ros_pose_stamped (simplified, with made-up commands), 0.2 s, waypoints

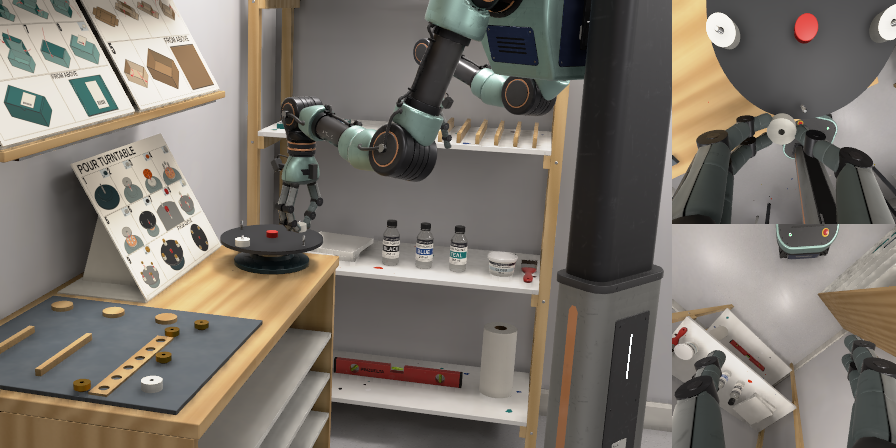R 594 -181 227, 0 0 -100, 0 100 0, 126, tips 0 -75 146, 12 74 147, -12 74 147. L 448 317 119, 0 0 -100, 15 -99 0, 22, tips 0 19 145, 12 -21 147, -12 -19 146. Base. Camera -1066 1407 595, 76 -60 -25, -61 -79 3
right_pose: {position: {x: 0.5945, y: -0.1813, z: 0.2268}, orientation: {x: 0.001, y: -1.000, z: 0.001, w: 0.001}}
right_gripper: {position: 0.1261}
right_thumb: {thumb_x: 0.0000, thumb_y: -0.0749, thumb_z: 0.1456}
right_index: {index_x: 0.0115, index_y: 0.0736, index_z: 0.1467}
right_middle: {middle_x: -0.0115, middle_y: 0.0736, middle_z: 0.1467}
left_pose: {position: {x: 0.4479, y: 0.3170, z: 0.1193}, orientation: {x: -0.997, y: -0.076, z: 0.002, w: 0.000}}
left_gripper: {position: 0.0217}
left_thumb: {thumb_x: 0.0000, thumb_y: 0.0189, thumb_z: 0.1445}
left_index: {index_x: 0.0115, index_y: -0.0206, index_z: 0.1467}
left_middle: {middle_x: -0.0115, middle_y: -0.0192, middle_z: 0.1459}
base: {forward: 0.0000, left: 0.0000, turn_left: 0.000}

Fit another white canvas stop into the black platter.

right_pose: {position: {x: 0.5945, y: -0.1816, z: 0.2267}, orientation: {x: 0.001, y: -1.000, z: 0.000, w: 0.001}}
left_pose: {position: {x: 0.4644, y: 0.2935, z: 0.1184}, orientation: {x: -0.997, y: -0.077, z: -0.002, w: 0.004}}
left_gripper: {position: 0.0069}
left_thumb: {thumb_x: 0.0000, thumb_y: -0.0041, thumb_z: 0.1336}
left_index: {index_x: 0.0115, index_y: 0.0004, index_z: 0.1388}
left_middle: {middle_x: -0.0115, middle_y: -0.0013, middle_z: 0.1392}
base: {forward: 0.0001, left: -0.0001, turn_left: 0.000}
